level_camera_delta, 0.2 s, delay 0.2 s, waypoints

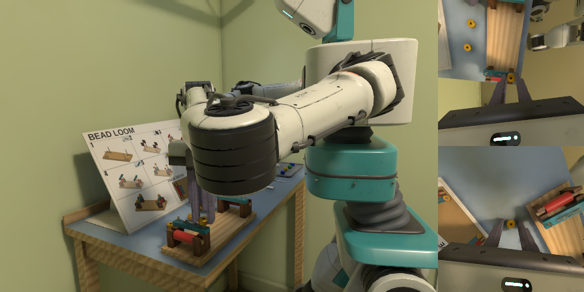R -59 337 841, 0 100 0, 32 0 -95, 41. L -43 264 583, 0 100 0, 96 1 -29, 24. Base. Camera 358, -1 18 98, 100 4 0

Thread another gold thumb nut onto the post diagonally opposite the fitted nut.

R500497500500501500459 L500500501499501499477 B500500500
